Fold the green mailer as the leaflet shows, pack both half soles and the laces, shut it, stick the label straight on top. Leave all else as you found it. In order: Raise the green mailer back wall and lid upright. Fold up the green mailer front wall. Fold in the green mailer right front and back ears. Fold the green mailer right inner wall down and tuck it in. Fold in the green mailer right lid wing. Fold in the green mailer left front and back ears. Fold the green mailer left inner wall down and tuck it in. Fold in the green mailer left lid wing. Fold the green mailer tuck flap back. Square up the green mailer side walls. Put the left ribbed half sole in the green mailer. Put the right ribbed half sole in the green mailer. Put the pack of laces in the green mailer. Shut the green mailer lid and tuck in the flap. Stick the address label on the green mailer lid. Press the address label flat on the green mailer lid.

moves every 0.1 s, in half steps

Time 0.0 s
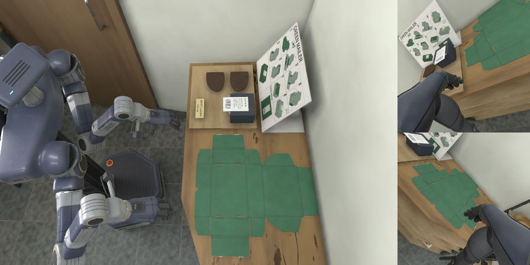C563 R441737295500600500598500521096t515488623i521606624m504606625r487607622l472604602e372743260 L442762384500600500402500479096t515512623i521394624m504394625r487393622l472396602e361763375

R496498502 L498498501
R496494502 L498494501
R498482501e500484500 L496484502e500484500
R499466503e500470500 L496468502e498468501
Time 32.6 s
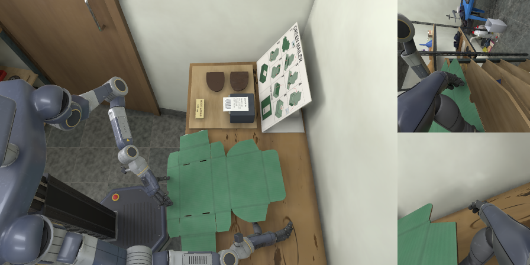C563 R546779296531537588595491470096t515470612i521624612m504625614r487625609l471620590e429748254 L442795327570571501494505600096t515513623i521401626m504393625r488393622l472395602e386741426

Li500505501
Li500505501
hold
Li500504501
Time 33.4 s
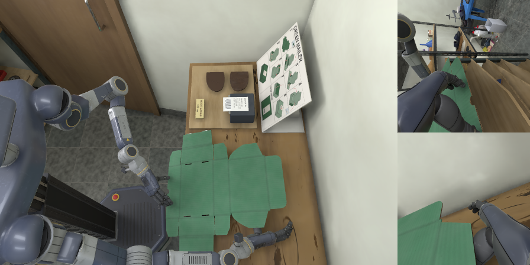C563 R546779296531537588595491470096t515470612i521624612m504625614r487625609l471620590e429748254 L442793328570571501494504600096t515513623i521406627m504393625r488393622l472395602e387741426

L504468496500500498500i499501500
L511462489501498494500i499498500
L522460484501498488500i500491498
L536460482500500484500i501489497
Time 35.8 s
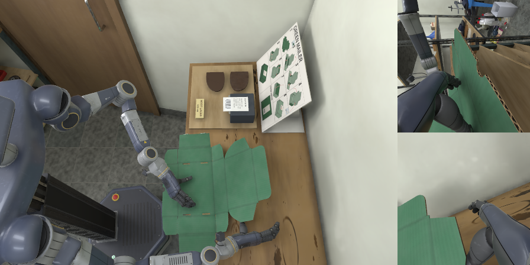C563 R532773296536534587593485467096t515472613i521624612m504625614r487625609l471620590e414758246 L467790325578562501494506600096t506513621i514394624m503394626r488393622l472395602e398741420

R447480526503486492500t504493495 Li507501501m501500500
R448486531505478494500t503492495 Lt509497502
R448490533506472497500t503492494e483506494 Lt509495503i507502501m501501500
R447496528502476498500t502492494 Lt510493504i507503502
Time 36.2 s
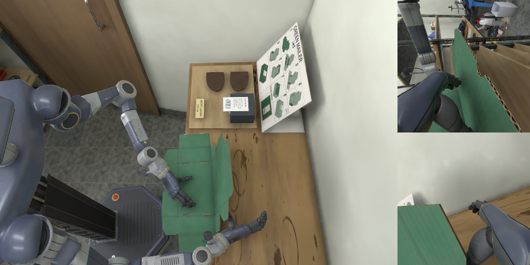C563 R520770303523530593597482482096t517468611i521624612m504625614r487625609l471620590e408761246 L467790325578562501494506600096t505514621i514394623m503394625r488393622l472395602e398742420

R445504526494482499500t499492494
R443512522486488496500t502493494
R444518514481496494500t498494494 Lt510494503
R449524510483500492500t497496495 Lt510496502i507502501
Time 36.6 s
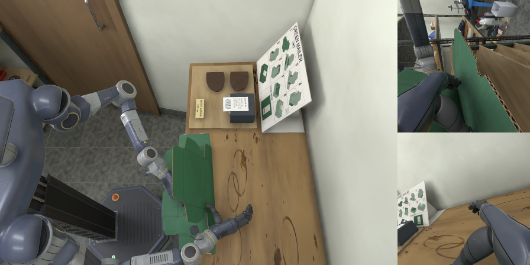C563 R507773307518540590597477491096t518463607i521624612m504625614r487625609l471620590e399765245 L467791325578562501494506600096t505513621i514394623m503394625r488393622l472395602e398742420

R459524508487500493500t494497495 Lm501500500
R471526505489500495500t494497495 Lt510497502
R480530502487500495500t496497496 Lt510494503i507503502m501501500
R483532506488498497500 Lt510495503
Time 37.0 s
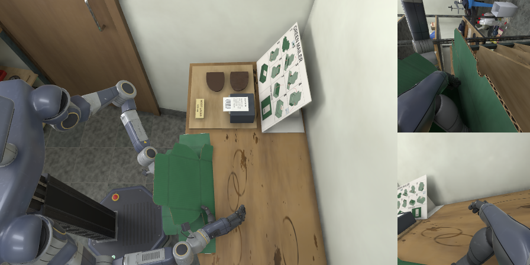C563 R502777306520547586596473493096t521466608i521624612m504625614r487625609l471620590e392767248 L467790325578562501494506600096t505514621i514394623m503394625r488393622l472395602e398741420

R489526509494498497500t492493494 Li507502502
Rt492492493
Rt492491492 Lm501500500
Rt492490491 Lt510496502
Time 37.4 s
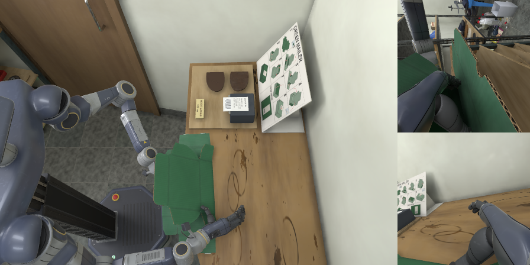C563 R501778306519549585597475493096t522466608i521624612m504625614r487625609l471620590e392767247 L467791325579562501494506600096t505514621i514394624m503395625r488393622l472395602e397742420

Rt492489490
Lt510497502i507501501
R491514511t489488489
Rt491488489
Rt489488489
Rt491487488 Li507500501
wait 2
Rt491487487
hold
Rt491486487
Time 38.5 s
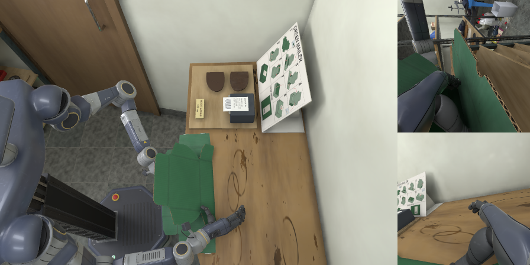C563 R502778306519548585596475493096t522465607i521624612m504625614r487625609l471620590e392767247 L467791325579562501494506600096t505514621i514394623m503394625r488393622l472395602e397742420

Lt510498502
Rt489486486 Lm501500500
Rt491486486
Lt510495503i507502501
Rt491486486 Lt510494503m501501500
hold
Li507503502
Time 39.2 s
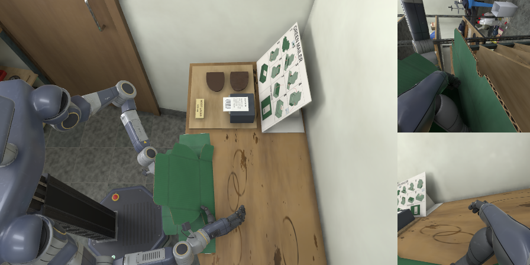C563 R502778306519549585596475493096t522465607i521624612m504625614r487625609l471620590e392767247 L467791325579562501494506600096t505514621i514393623m503394625r488393622l472395602e397742420

Lt510493503
Rt490486486
Lt510494504
Lt510495503
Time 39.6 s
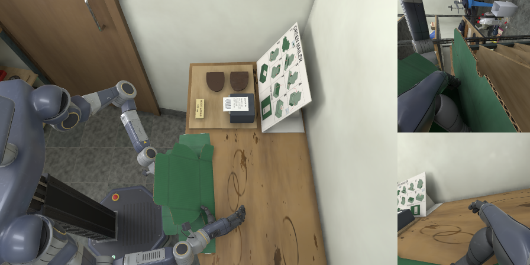C563 R502778306519549585596475493096t522465607i521624612m504625614r487625609l471620590e392767247 L467791325579562501494506600096t505513621i514394623m503395625r488393622l472395602e397742420

hold
Lt510497502i507502501m501500500
hold
Lt510497502
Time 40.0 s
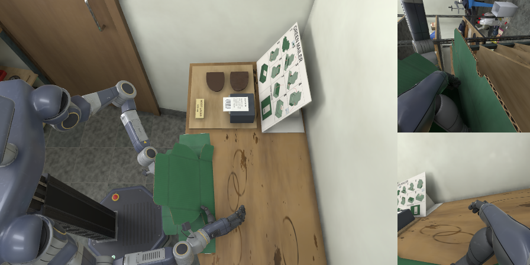C563 R502778306519549585596475493096t522465607i521624612m504625614r487625609l471620590e392767247 L467791325579562501494506600096t505514621i514393623m503394625r488393622l472395602e397742420

Lt510496503
Lt510493504i507504503m501501501
Lt510492504
Lt510493503
Lt510496503i507502502m501500500
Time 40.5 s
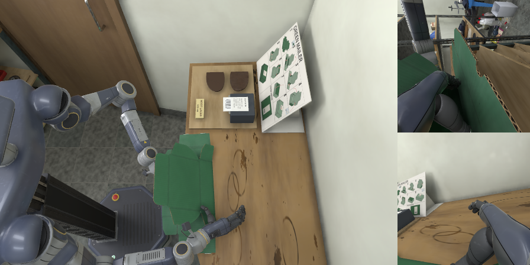C563 R502778306519549585596475493096t522465607i521624612m504625614r487625609l471620590e392767247 L467791325579562501494506600096t505513621i514394623m503395626r488393622l472395602e397742420

hold
Lt510496503
hold
Lt510495503
Lt510496503
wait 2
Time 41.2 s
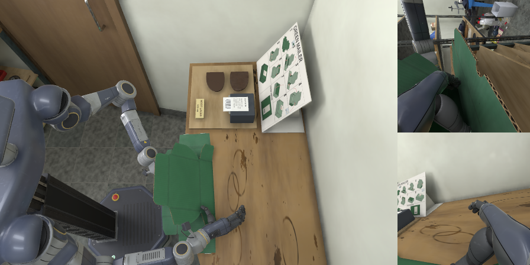C563 R502778306519549585596475493096t522465607i521624612m504625614r487625609l471620590e392767247 L467791325579562501494506600096t505513621i514393623m503394625r488393622l472395602e397742420

hold
Rt490486486 Lt510495503
Lm501501500
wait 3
Lt510496503
Lm501500500
hold
Rt489487487 Lt510497502
hold
Lt510495503
Lt510493503i507504502m501501500
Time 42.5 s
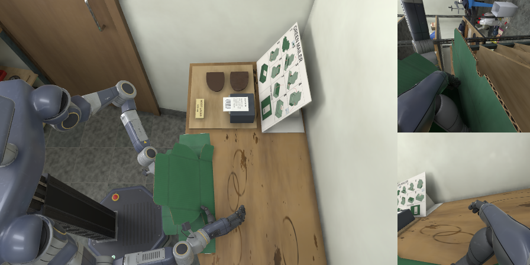C563 R502778306519549585596475493096t522465607i521624612m504625614r487625609l471620590e392767247 L467791325579562501494506600096t505513621i514393623m503394625r488393622l472395602e397742420

hold
hold
hold
Lt510494503i507503502
Lt510495503m501500500
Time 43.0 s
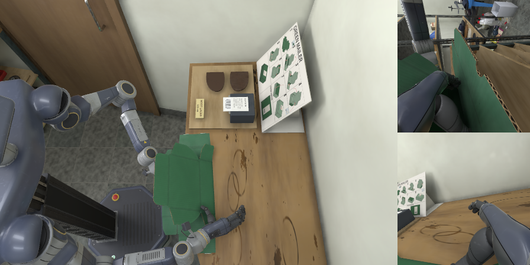C563 R502778306519549585597475493096t521465607i521624612m504625614r487625609l471620590e392767247 L467791325579562501494506600096t505513621i514393623m503394625r488393622l472395602e397742420

Lt510496503
Lt510497502i507502501
hold
hold
hold
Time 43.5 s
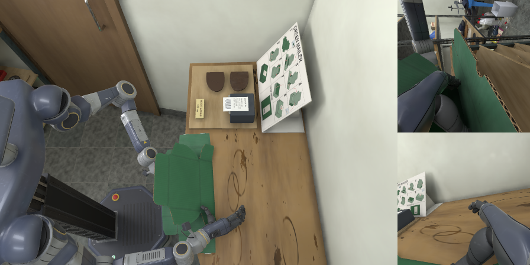C563 R502778306519549585597475493096t522465607i521624612m504625614r487625609l471620590e392767247 L467791325579562501494506600096t505514621i514394623m503394625r488393622l472395602e397742420

Lt510497503
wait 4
Rt489486486 Li507500501
hold
hold
Rt488487487
Li507502501
Lt510497502
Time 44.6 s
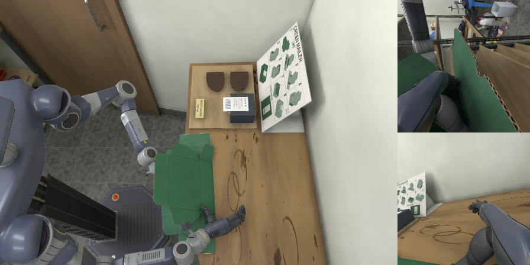C563 R502778306519549585597475493096t521465607i521624612m504625614r487625609l471620590e392767247 L467791325579562501494506600096t505514621i514394623m503394625r488393622l472395602e397742420

hold
hold
hold
Li507500501
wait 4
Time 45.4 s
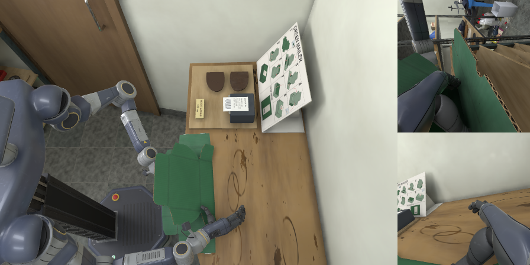C563 R502778306519549585597475493096t521465607i521624612m504625614r487625609l471620590e392767247 L467791325579562501494506600096t505514621i514393623m503394625r488393622l472395602e397742420

Lt510498502m501500500
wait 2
Lt510495503i507503501
Lm501501500
Lt510494503i507503502
Lt510493504i507505503
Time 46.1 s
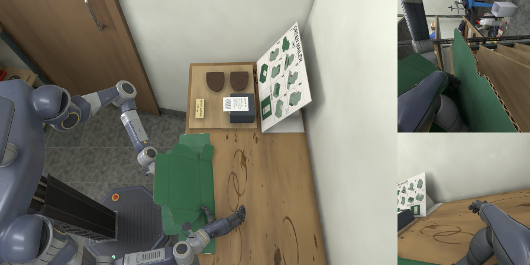C563 R502778306519549585597475493096t521465607i521624612m504625614r487625609l471620590e392767247 L467791325579562501494506600096t505513621i514393623m503394625r488393622l472395602e397742420

Lt510492504
Lt510494503i507504502
Rt488487487 Lt510495503i507503502
Lt510496503
Lt510496502m501500500
Lt510497502i507502501
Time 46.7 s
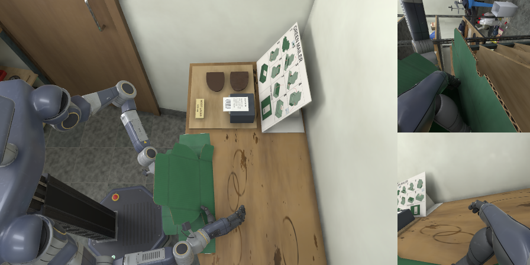C563 R502778306519549585597475493096t521465607i521624612m504625614r487625609l471620590e392767247 L467791325579562501494506600096t505513621i514393623m503394625r488393622l472395602e397742420

hold
Lt510497502
hold
Rt487487487 Li507502502
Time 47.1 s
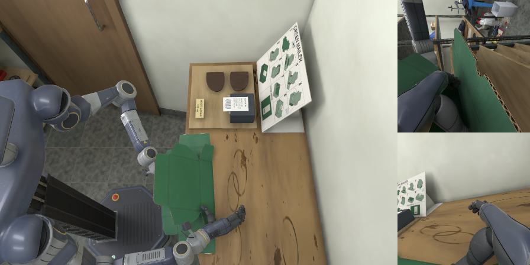C563 R502778306519549585597475493096t521465607i521624612m504625614r487625609l471620590e392767247 L467791325579562501494506600096t505514621i514393623m503394625r488393622l472395602e397742420

hold
Lt510498502m501500500
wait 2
Lt510496503
Lt510494504i507503502m501501501
hold
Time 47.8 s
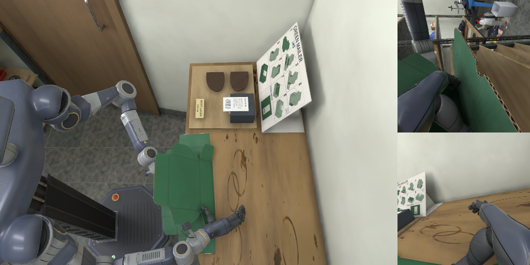C563 R502778306519549585597475493096t521465607i521624612m504625614r487625609l471620590e392767247 L467791325579562501494506600096t505513621i514393623m503394625r488393622l472395602e397742420

Lt510496503
hold
hold
Lm501500500
Lt510497502i507502501
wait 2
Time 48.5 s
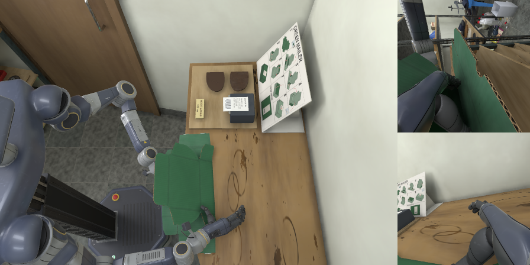C563 R502778306519549585597475493096t521465607i521624612m504625614r487625609l471620590e392767247 L467791325579562501494506600096t505514621i514394623m503394626r488393622l472395602e397742420

Lt510496503
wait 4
Lt510497502
hold
hold
hold
Lt510496503
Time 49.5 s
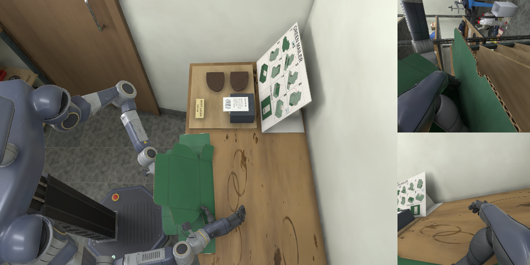C563 R502778306519549585597475493096t521465607i521624612m504625614r487625609l471620590e392767247 L467791325579562501494506600096t505514621i514394623m503394626r488393622l472395602e397742420

Rt486487487 Lt510495503i507502501
hold
hold
Lt510496503
Li507501501
Lt510497502
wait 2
Lt510496503
Lt510495503i507502501
hold
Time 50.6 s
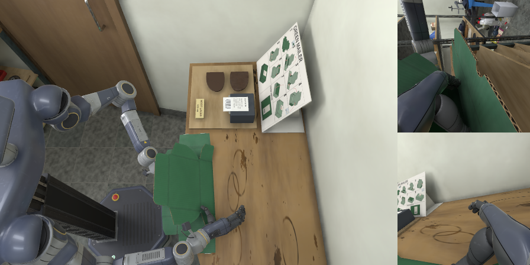C563 R502778306519549585597475493096t521465607i521624612m504625614r487625609l471620590e392767247 L467791325579562501494506600096t505514621i514394623m503394626r488393622l472395602e397742420

hold
Lt510496503
Li507501501
Lt510497502
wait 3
Rt486487487 Lt510495503i507502501
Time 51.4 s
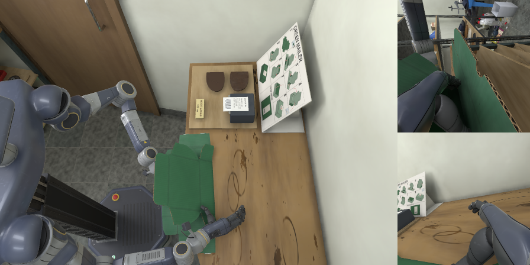C563 R502778306519549585597475493096t521465607i521624612m504625614r487625609l471620590e392767247 L467791325579562501494506600096t505514621i514394623m503394626r488393622l472395602e397742420

hold
Lt510494504
Lt510495503
hold
Lt510496503
